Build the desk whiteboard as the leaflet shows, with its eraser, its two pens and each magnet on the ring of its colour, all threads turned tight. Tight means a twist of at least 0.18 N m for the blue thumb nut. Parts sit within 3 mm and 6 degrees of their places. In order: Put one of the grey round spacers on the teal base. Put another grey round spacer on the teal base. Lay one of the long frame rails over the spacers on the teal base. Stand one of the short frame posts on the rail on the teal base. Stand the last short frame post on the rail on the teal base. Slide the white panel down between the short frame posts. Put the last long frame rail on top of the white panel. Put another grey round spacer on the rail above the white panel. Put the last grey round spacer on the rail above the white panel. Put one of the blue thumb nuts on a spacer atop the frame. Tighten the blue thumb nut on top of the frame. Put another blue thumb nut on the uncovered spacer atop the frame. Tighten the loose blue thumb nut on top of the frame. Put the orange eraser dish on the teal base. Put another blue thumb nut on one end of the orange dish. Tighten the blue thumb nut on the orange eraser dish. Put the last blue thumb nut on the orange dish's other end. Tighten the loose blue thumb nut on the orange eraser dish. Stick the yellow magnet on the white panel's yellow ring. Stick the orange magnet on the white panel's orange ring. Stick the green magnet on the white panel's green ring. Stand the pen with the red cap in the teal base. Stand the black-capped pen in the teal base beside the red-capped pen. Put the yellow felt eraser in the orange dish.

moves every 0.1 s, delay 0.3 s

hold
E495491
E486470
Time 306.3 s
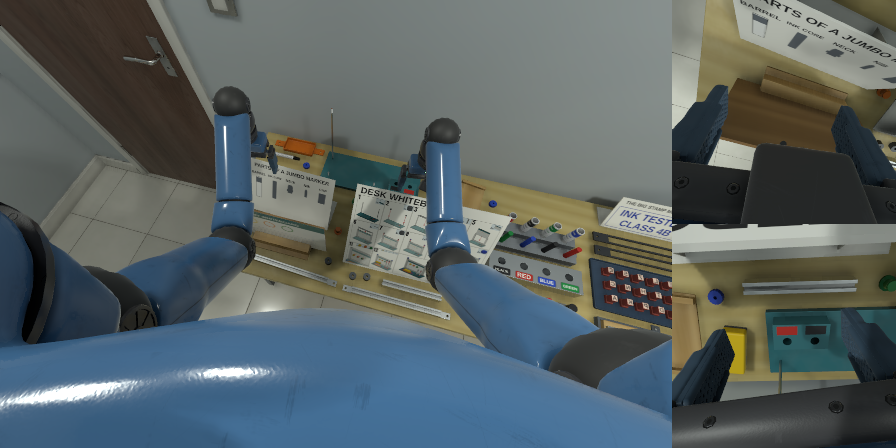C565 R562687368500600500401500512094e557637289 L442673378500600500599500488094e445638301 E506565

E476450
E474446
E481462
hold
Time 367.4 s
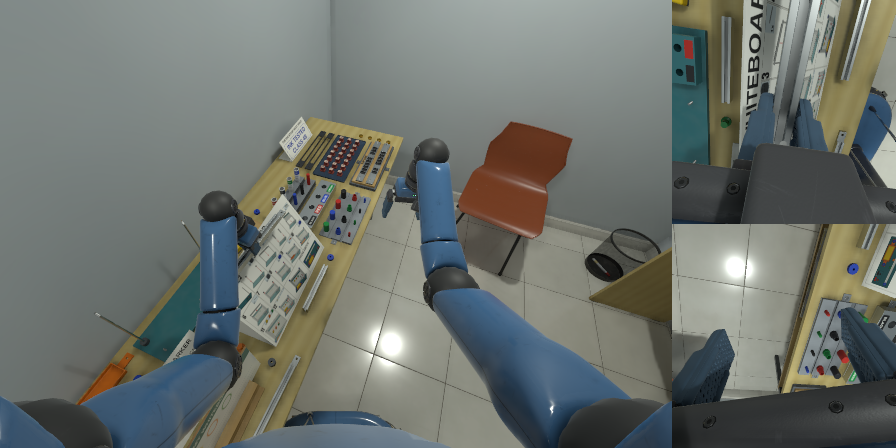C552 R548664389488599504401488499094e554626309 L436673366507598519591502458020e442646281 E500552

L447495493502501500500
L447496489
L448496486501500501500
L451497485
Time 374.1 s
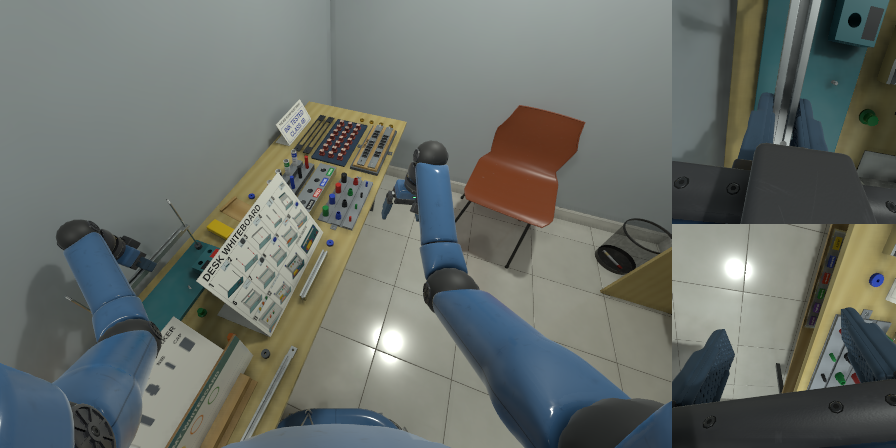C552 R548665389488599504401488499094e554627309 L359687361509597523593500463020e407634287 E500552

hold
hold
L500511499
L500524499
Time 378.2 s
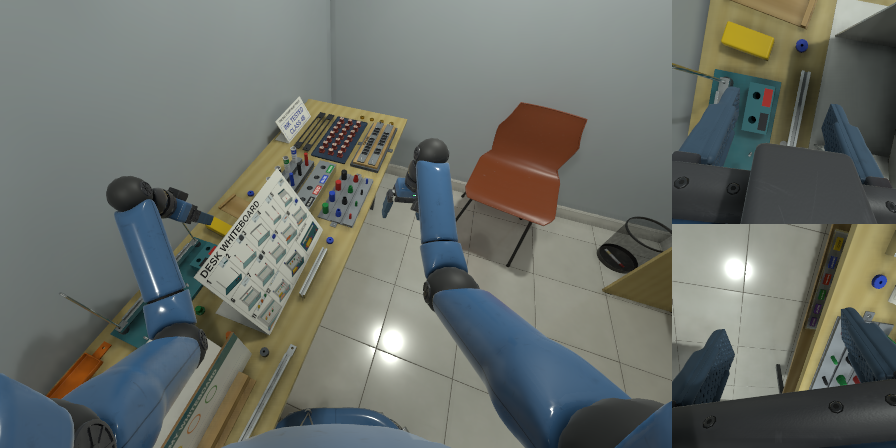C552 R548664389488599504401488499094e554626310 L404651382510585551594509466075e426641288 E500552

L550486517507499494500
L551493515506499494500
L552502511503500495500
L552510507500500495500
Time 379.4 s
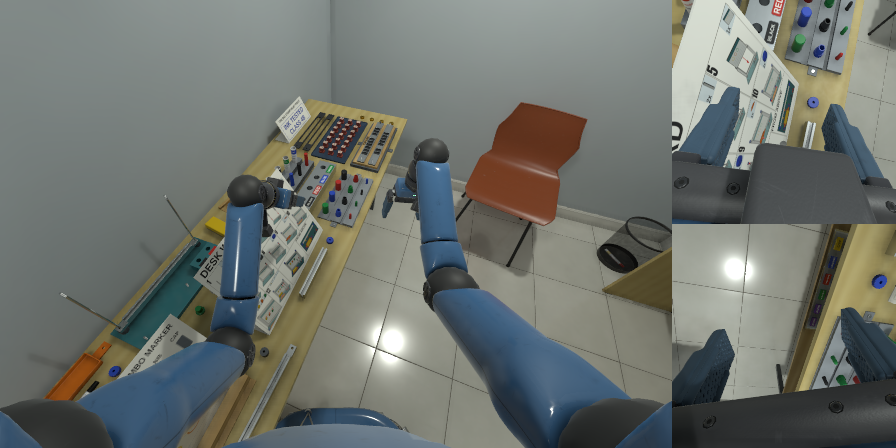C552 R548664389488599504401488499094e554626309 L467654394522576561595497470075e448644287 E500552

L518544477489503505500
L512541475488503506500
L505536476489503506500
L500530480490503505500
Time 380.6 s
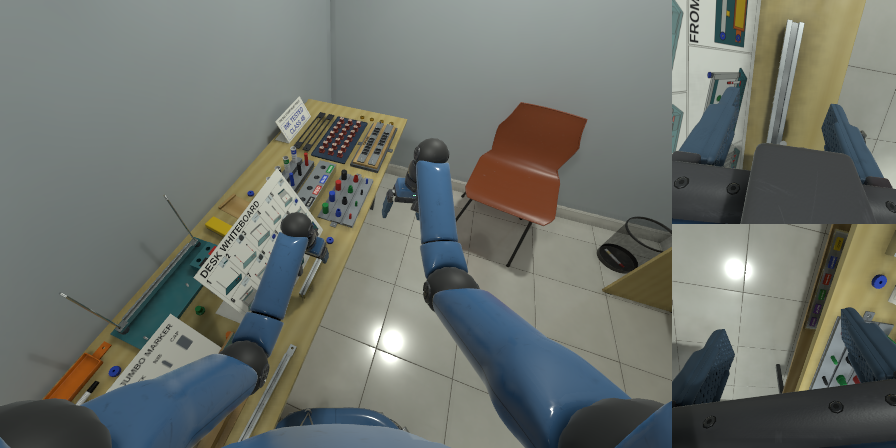C552 R548664389488599504401488499094e554627309 L482694373510596526593500463075e455646281 E500552

L507516517515500494500
L507516517515500494500
L507515516514500494500
L506513513513500494500
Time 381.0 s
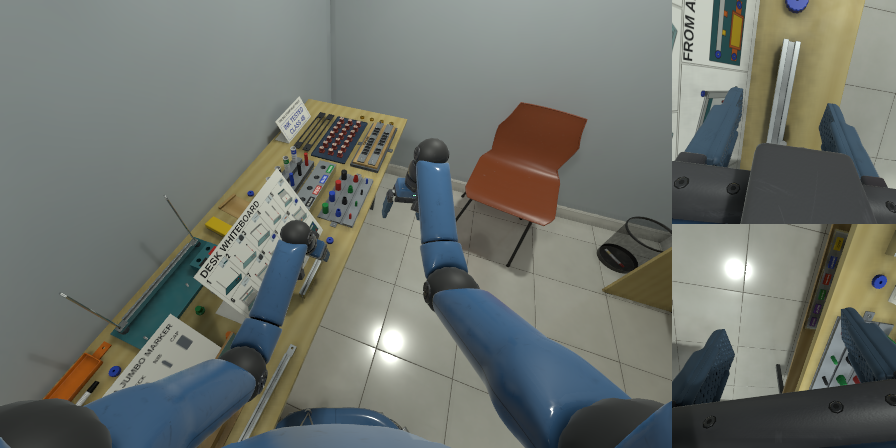C552 R548664389488599504401488499094e554626310 L484698377515591538593500463063e454647278 E500552

L504512510511499496500
L503514506507499497500
L502516504504500498500
L501517502
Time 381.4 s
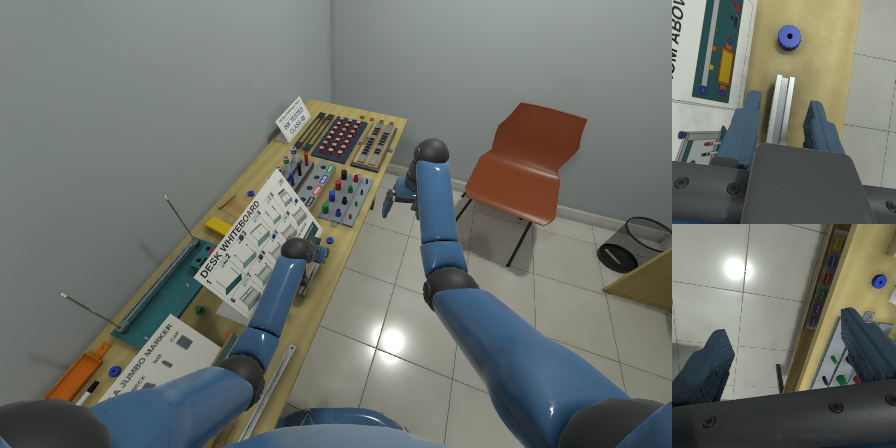C552 R548664389488599504401488499094e554626309 L487705384523580556593500463040e453649275 E500552

L500515500
L500508500
L500502500
hold
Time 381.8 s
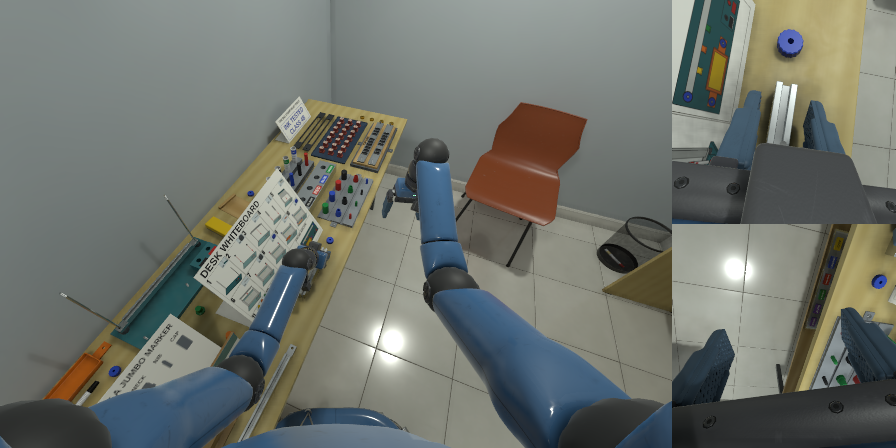C552 R548664389488599504401488499094e554627310 L488712387525575561593500463040e453648275 E500552

hold
L500499500500500500470
hold
hold
hold
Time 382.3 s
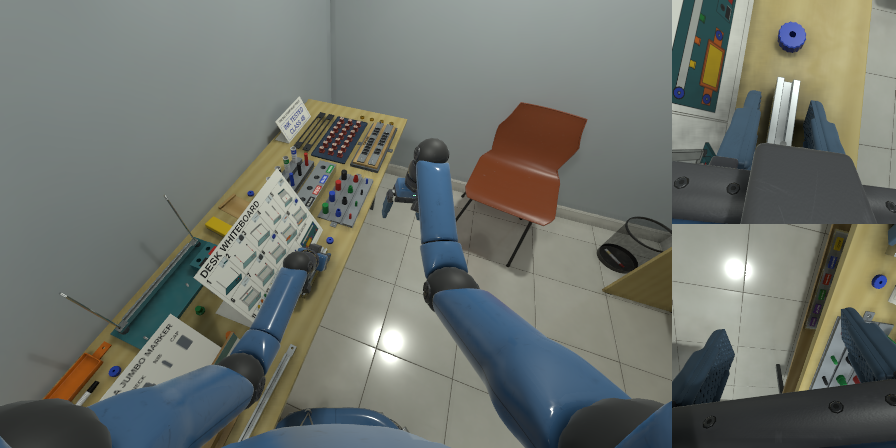C552 R548664389488599504401488499094e554627310 L488714387525575561593500463040e453648276 E500552

hold
hold
hold
hold
hold
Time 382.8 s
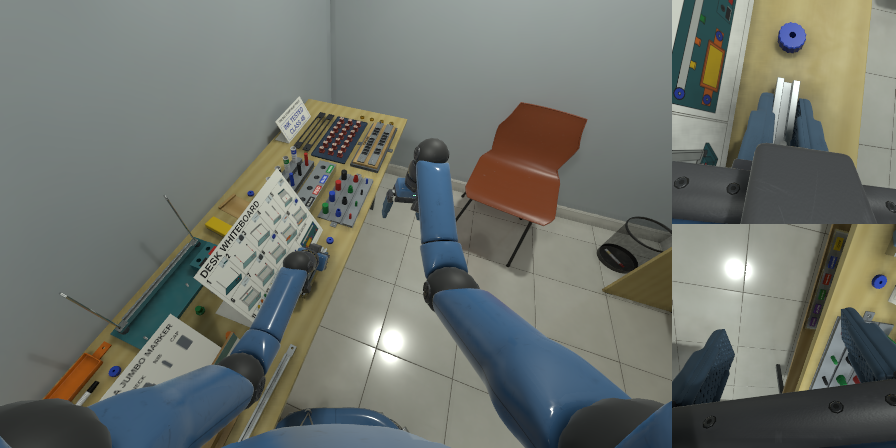C552 R548664389488599504401488499094e554626309 L488714387525575561593500463020e453648276 E500552

hold
L500486500
L500474500
L498471500499499499500
L496475498497497497500
L495478499494495494500
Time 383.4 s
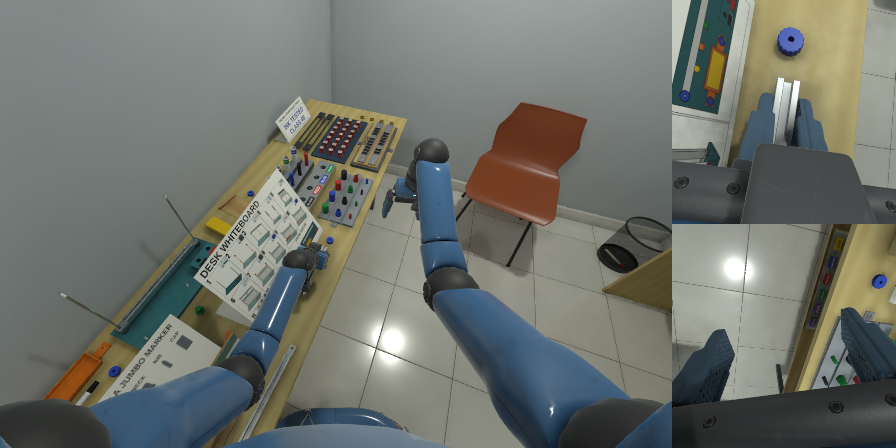C552 R548664389488599504401488499094e554626309 L488710387525575561593500463020e453648275 E500552

L493480501492494492500
L492478503491492489500
L491476504490490488500
L491474506490490487500
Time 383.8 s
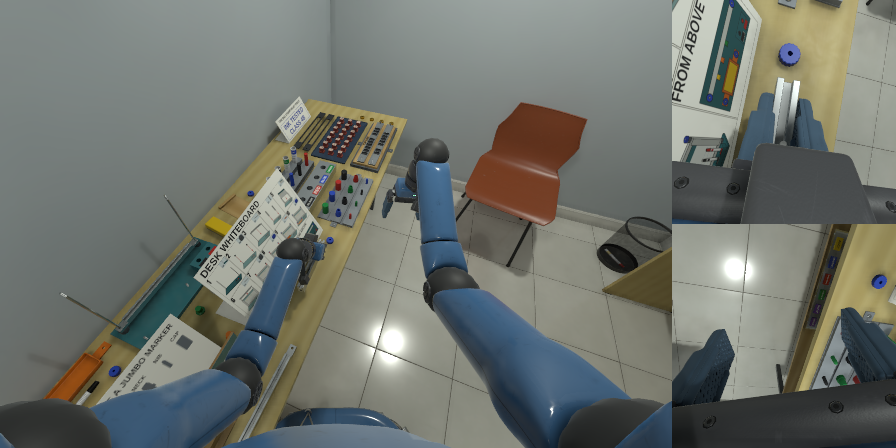C552 R548664389488599504401488499094e554626310 L486700386526577558595491469020e452649274 E500552

L491471508491490487500
L491468508491490487500
L491465509492490486500
L489464509492489486500
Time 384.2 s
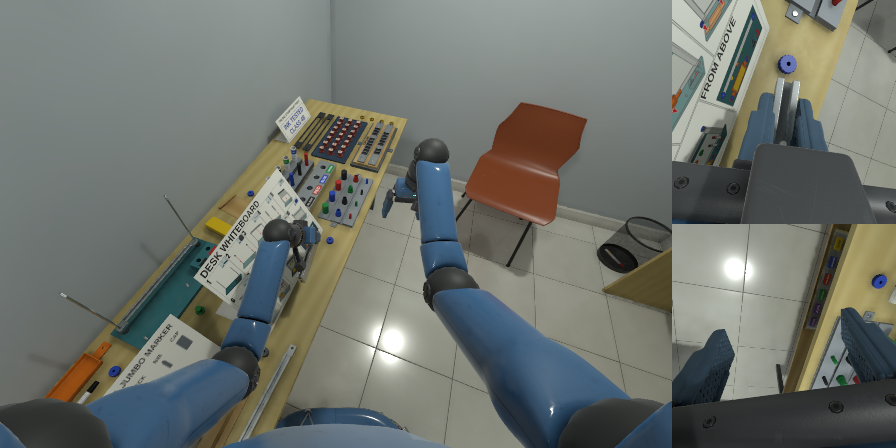C552 R548664389488599504401488499094e554626309 L482689389533579551594470486020e450647279 E500552

L488463510492489486500
L487462510493489487500
L486462509493488487500
L485463508492488487500
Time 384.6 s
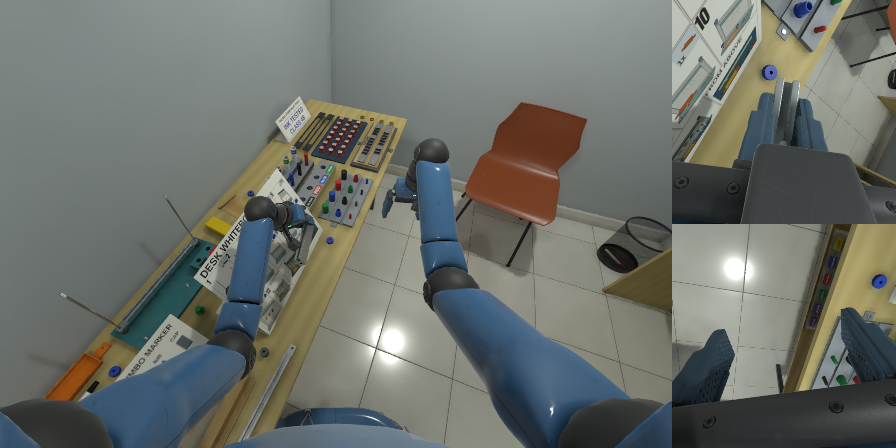C552 R548664389488599504401488499094e554626309 L477674393542578547587450506020e448644286 E500552

L484464507492488488500
L482466506492488488500
L481469506492487489500
L480473505492487489500
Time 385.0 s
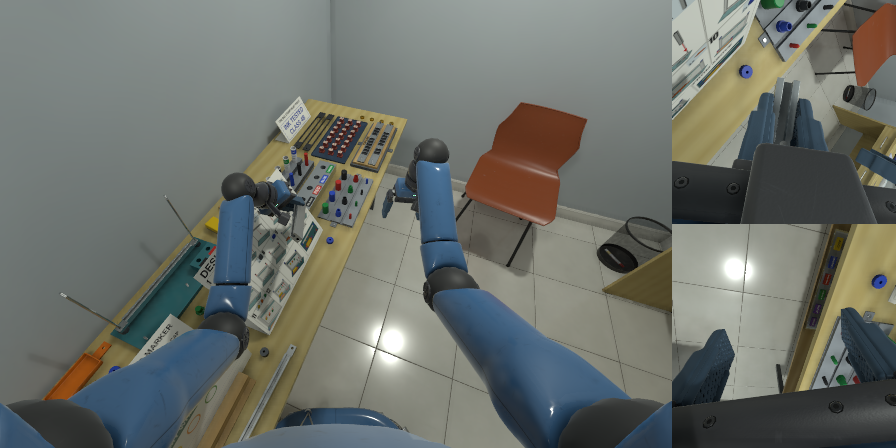C552 R548664389488599504401488499094e554626309 L471657397548574546572436527020e444640293 E500552

L479476503491487489500
L478480502490487490500
L478483502490487491500
L477486501490486491500
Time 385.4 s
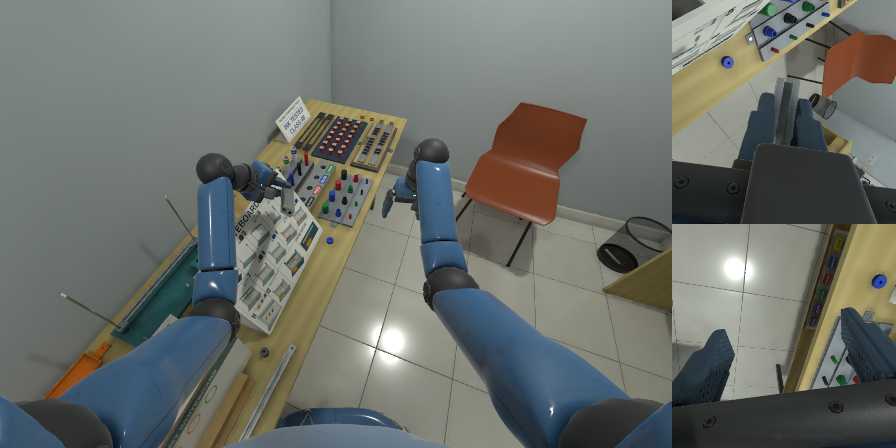C552 R548664389488599504401488499094e554626309 L462645399551571547553430548020e440636298 E500552

L475489500490486491500
L475493499490487491500
L475495499490487492500
L474496498490486492500
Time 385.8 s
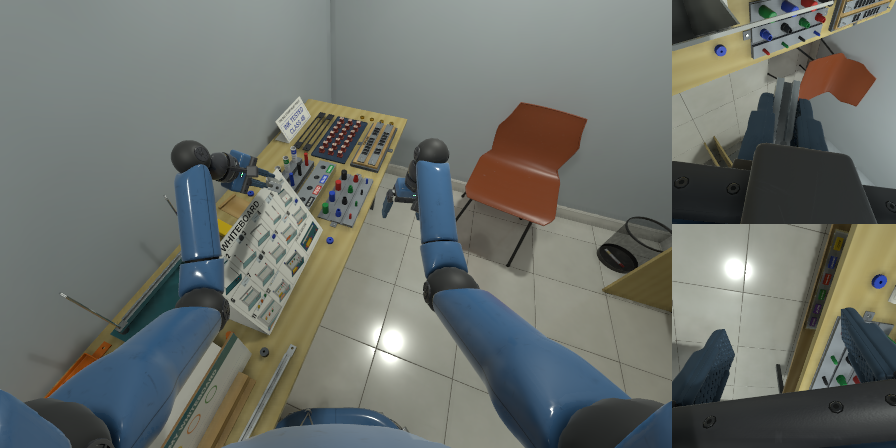C552 R548664389488599504401488499094e554626309 L453638400552571547534432565020e435633302 E500552

L474498497490486492500
L473501496490486493500
L471502496490486493500
L471503495490485493500
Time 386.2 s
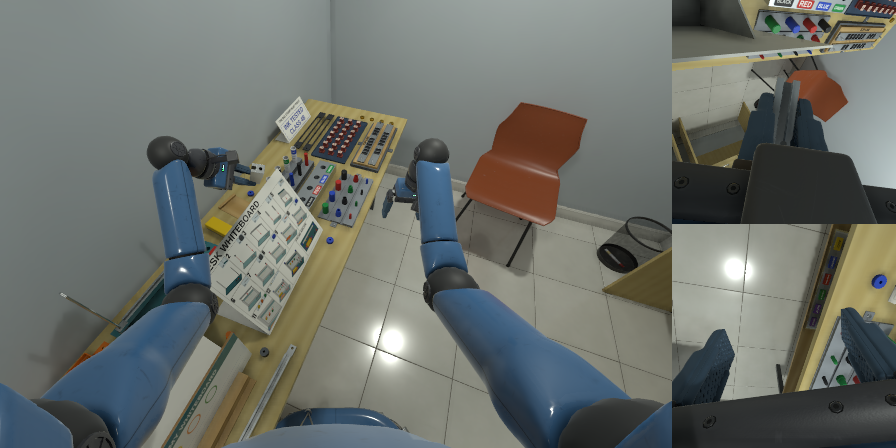C552 R548664389488599504401488499094e554626309 L441636400551572547507442581020e430631304 E500552

L470503494490485493500
L469504493490486493500
L468504493491485492500
L467505492491484493500
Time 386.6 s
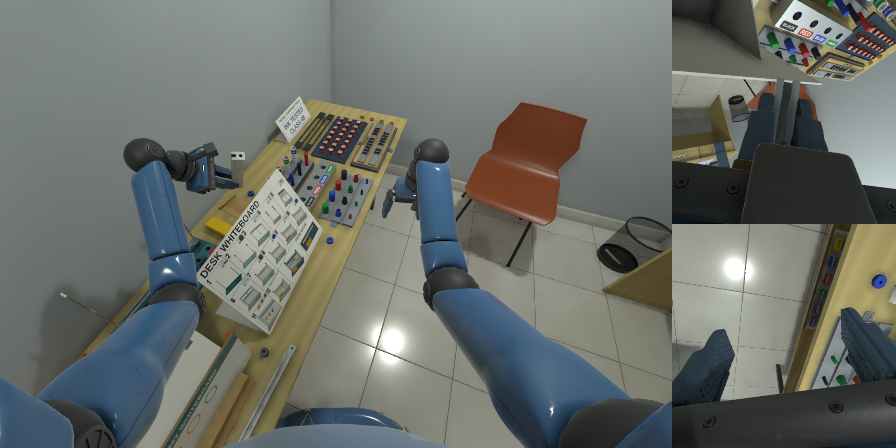C552 R548664389488599504401488499094e554626309 L429637398549574547486454588020e424630303 E500552

L466505491491485493500
L465504489492485493500
L464503488493484493500
L463502487493484494500
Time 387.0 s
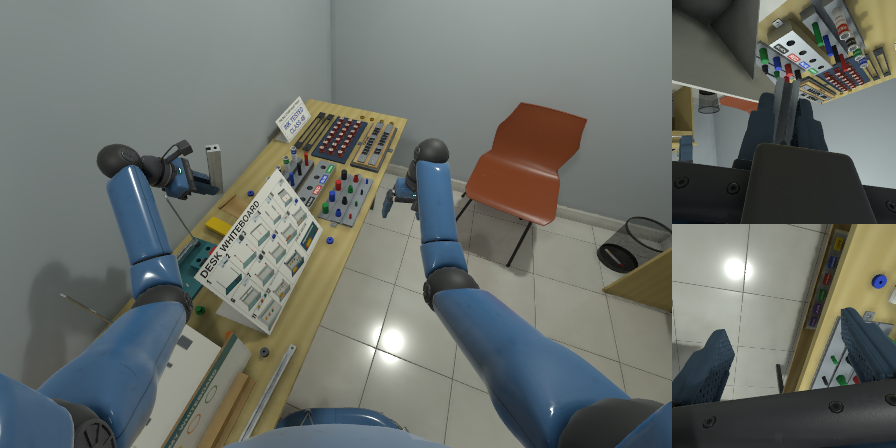C552 R548664389488599504401488499094e554626309 L413640395546576547458472586020e419629302 E500552

L462501487494484494500
L461500486495484494500
L462499485495484494500
L466497486496486496500
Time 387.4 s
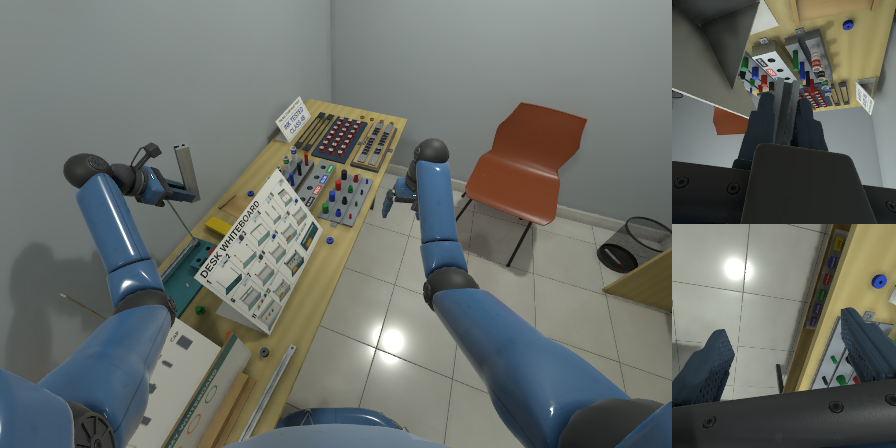C552 R548664389488599504401488499094e554626309 L399642391543576548439485578020e412628299 E500552

L470496488498488497500
L476496490499490497500
L482497492499493498500
L490498495
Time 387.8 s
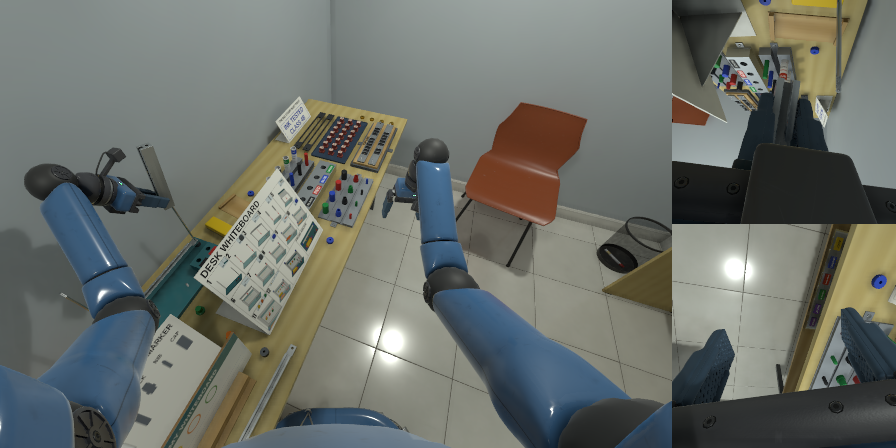C552 R548664389488599504401488499094e554626309 L381641384537577552420497560020e406627296 E500552

L497498498500499500500
hold
hold
hold
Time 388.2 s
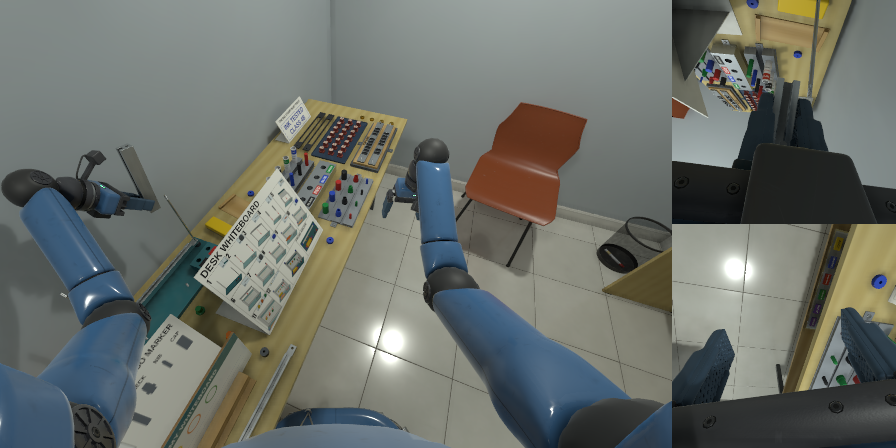C552 R548664389488599504401488499094e554626309 L374641381534577554415500553020e403627294 E500552

hold
L499498510503496498500
L498497521506492497500
L498497526508491497500
L499497525508491496500
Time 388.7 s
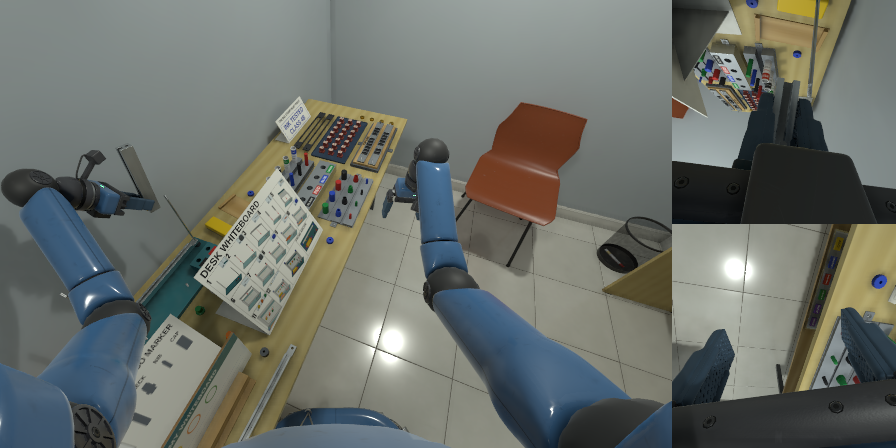C552 R548664389488599504401488499094e554626309 L374640382533576555414500552020e403627294 E500552

L499501520506493497500
L499506513504495498500
L499509507503497499500
L500511502
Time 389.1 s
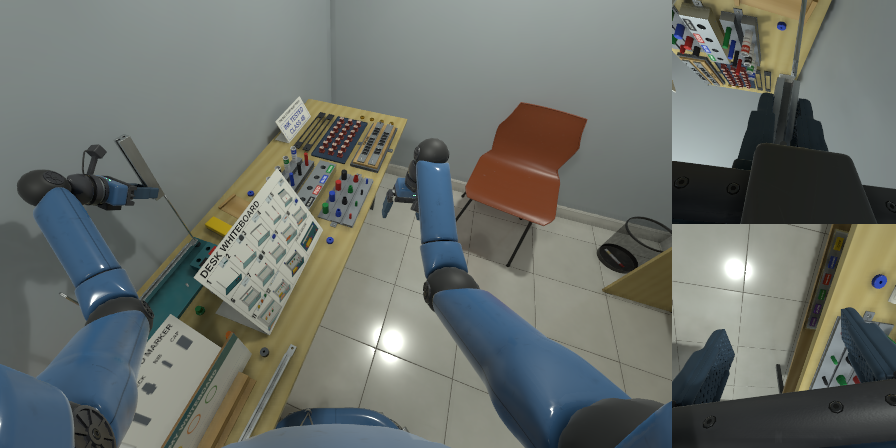C552 R548664389488599504401488499094e554626309 L373640393530568567408501540020e403627295 E500552

hold
L501501499
hold
hold
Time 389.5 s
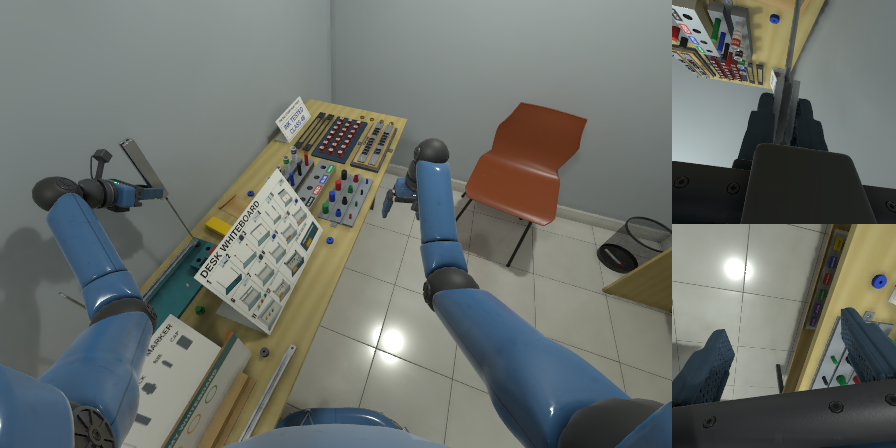C552 R548664389488599504401488499094e554626309 L373645396528566570407501537020e405628295 E500552

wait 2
L500500500500500501500
L501501500499500502500
L502502500499500502500
L503502500499500502500
L503503500500500502500
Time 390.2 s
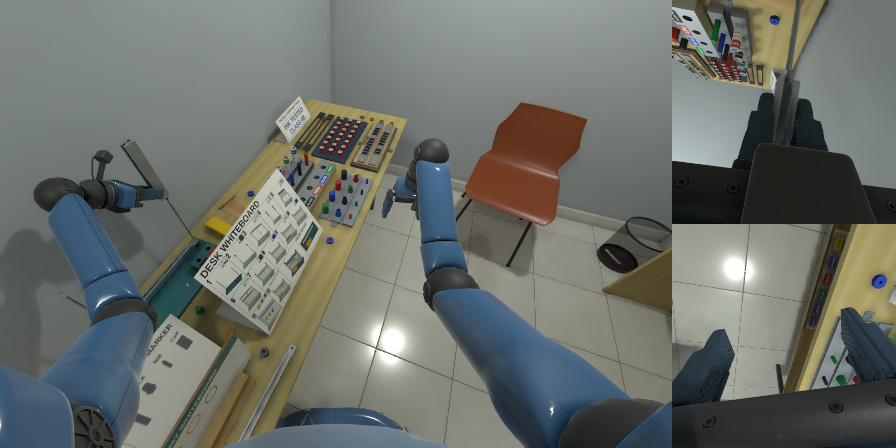C552 R548664389488599504401488499094e554626309 L373645396528566570407500537020e405628295 E500552

L502504500
L502506501500501500500
L502506500
L502505500
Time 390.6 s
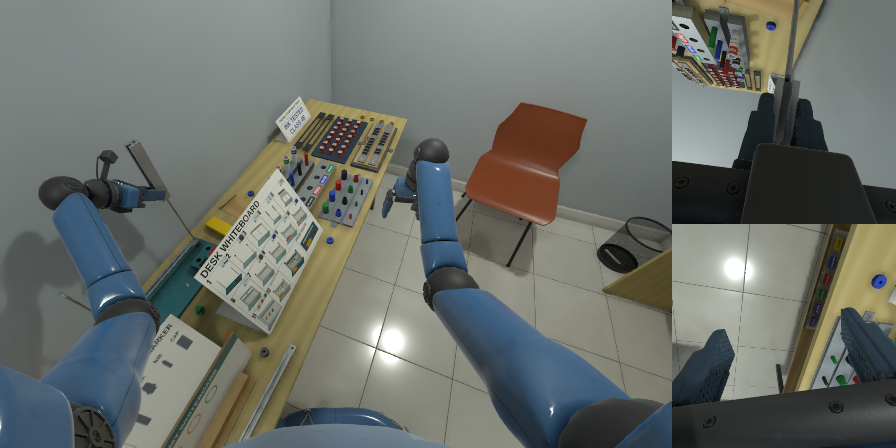C552 R548664389488599504401488499094e554626310 L374646396525568569407497537020e406629295 E500552

L501505500500500498500
L501503500501500497500
L500502500501500497500
L500502500501500498500
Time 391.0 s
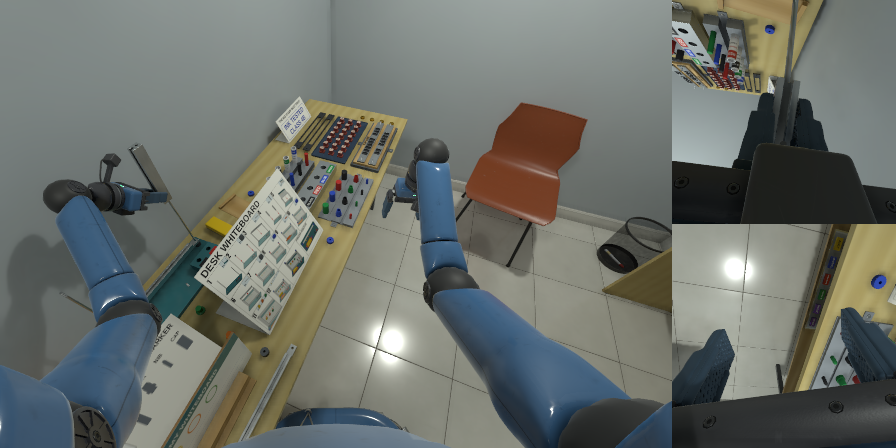C552 R548664389488599504401488499094e554627310 L374648396525568569407497537020e407629294 E500552

L500501500501500498500
L500500500501500499500
hold
hold
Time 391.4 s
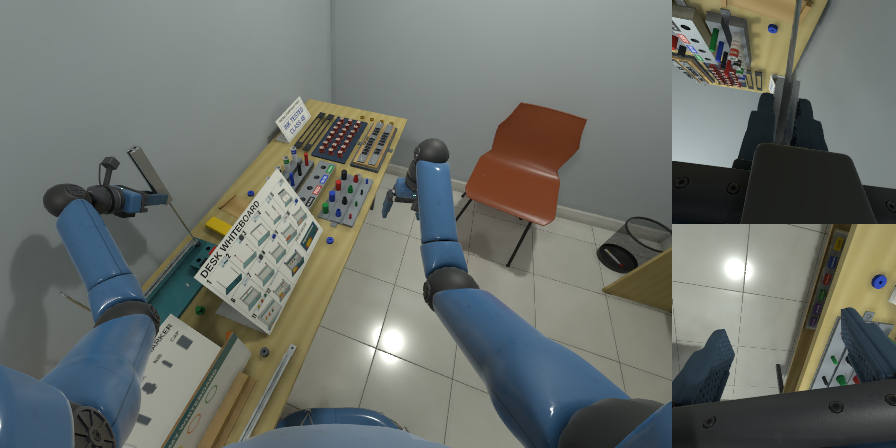C552 R548664389488599504401488499094e554627310 L374650396527567569407500537020e406629294 E500552

R500501500 L500501500
R500506500e500507500 L500506500e500507500
R500514500e500516500 L500514500e500516500
R501520500e500521500 L500520500e500521500
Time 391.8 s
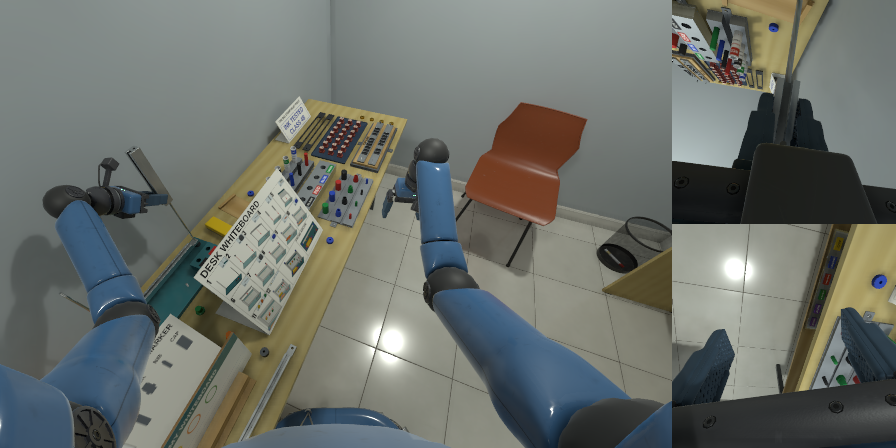C552 R548664389488599504401488499094e554626309 L373650396528566570407500537020e406629294 E500552

R501520500e500521500 L500519500e500520500
R500515500e500517500 L501514500e500516500
R500507499e500508500 L501506500e500508501
hold
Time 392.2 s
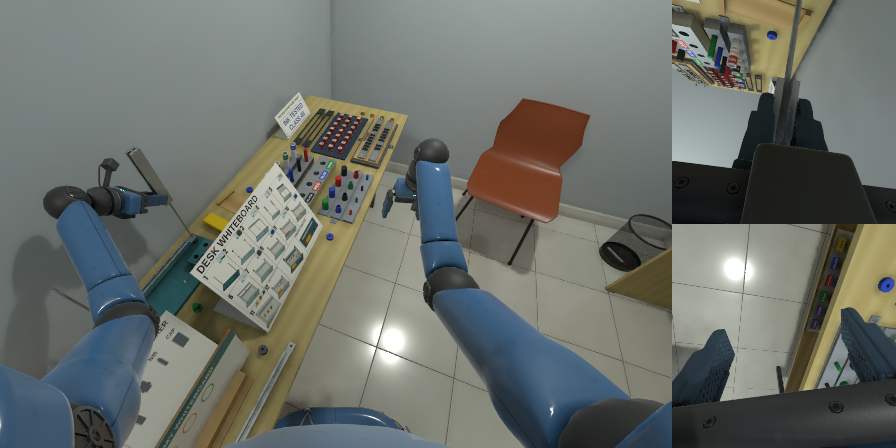C552 R548664389488599504401488499094e554625309 L373651396528566570407500537020e406628294 E500552

hold
hold
hold
L500512500
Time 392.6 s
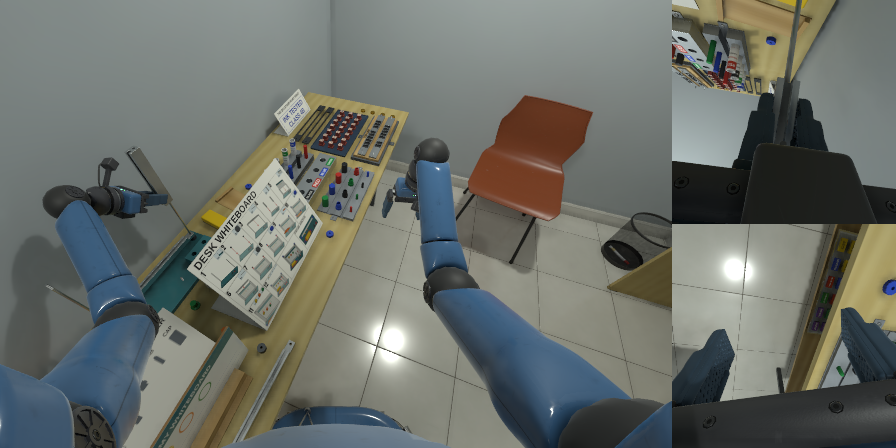C552 R548663389488599504401488499094e554626310 L373650396528566570407500537020e406629294 E500552

L500525500
L501533499
L501536500
L500538500
L501538500
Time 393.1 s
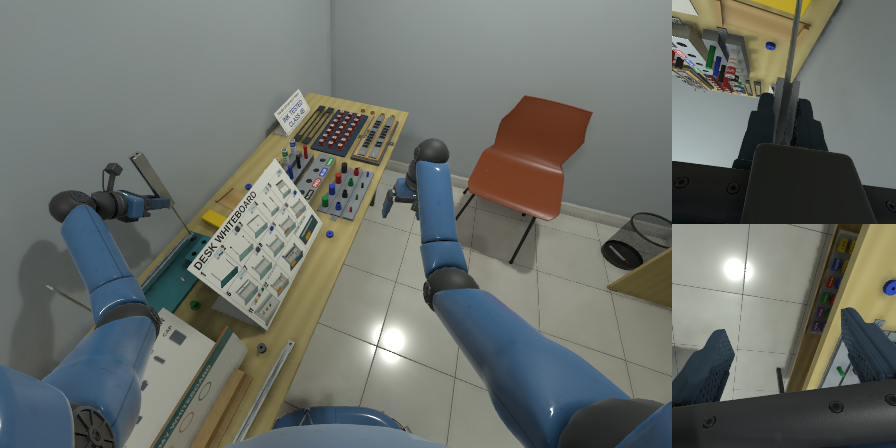C552 R548664389488599504401488499094e554627310 L373654396528566570407500537020e406630293 E500552

L501538499
L501537499
L500533499
L501527499
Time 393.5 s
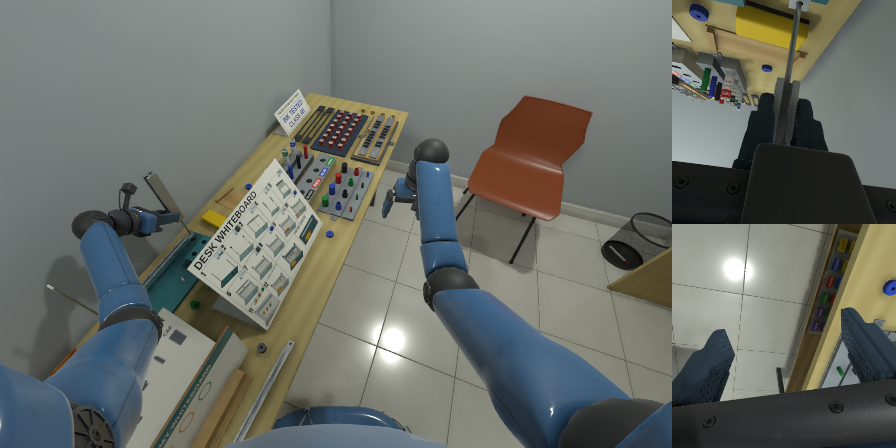C552 R548664389488599504401488499094e554627310 L374672396528566570407500537020e407631292 E500552

L501520500
L501514500
L501507500
hold
